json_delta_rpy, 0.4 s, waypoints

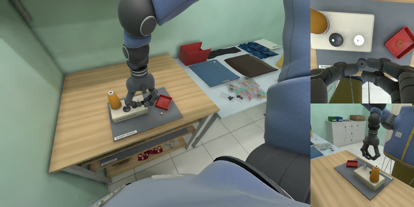R 472 -44 120, 1 0 -100, 14 -99 0, 8, tips 0 -18 159, 15 16 160, -15 9 159. Camera 128 -22 545, 61 -14 -78, -23 -97 0

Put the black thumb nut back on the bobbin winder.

{"arm": {"position": {"x": 43.8, "y": 17.9, "z": -5.3}, "rotation": {"roll": -0.1, "pitch": 0.1, "yaw": 0.0}, "grip": 0.00, "thumb": {"thumb_x": 0.0, "thumb_y": 2.5, "thumb_z": -1.0}, "index": {"index_x": 0.0, "index_y": -4.0, "index_z": -2.0}, "middle": {"middle_x": 0.0, "middle_y": -1.0, "middle_z": 0.0}}}
